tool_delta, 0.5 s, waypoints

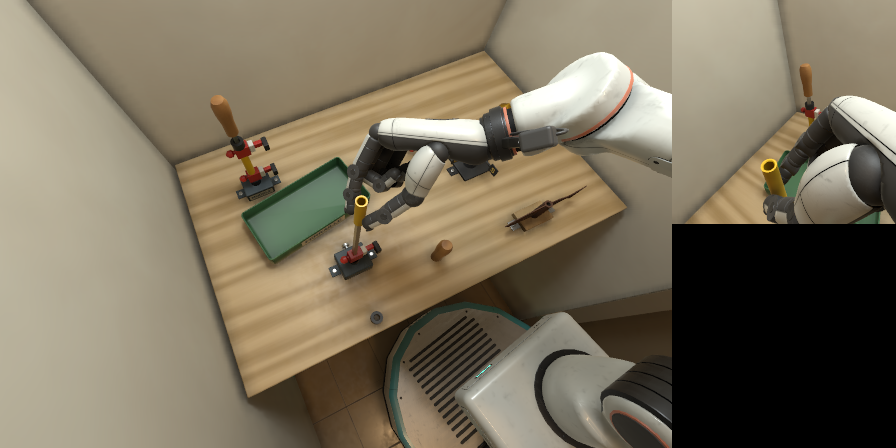R 34 438 206, -50 71 -49, -71 -1 71, 4, tips 21 47 176, 22 83 178, 9 62 99, -14 58 88, -30 56 80. Base. Camera 711, -1 92 39, 100 1 0

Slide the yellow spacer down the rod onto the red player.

R474500526500500500496t501506499i501494498m500500494r499501495l499502495 B500500500
